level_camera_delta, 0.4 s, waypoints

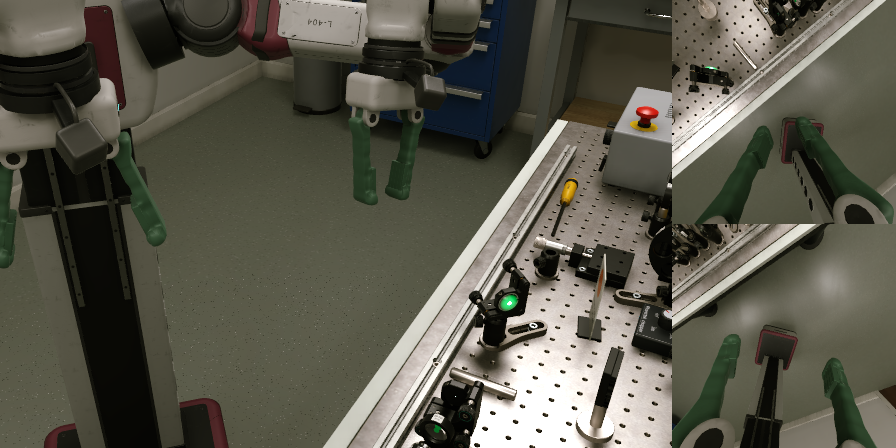R -200 316 481, 0 100 0, -96 0 -28, 100. L 55 385 689, -5 97 -25, -79 -19 -59, 30. Camera 582, 1 53 85, 100 -1 0

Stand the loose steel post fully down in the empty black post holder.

R499499501 L576592413509464495500
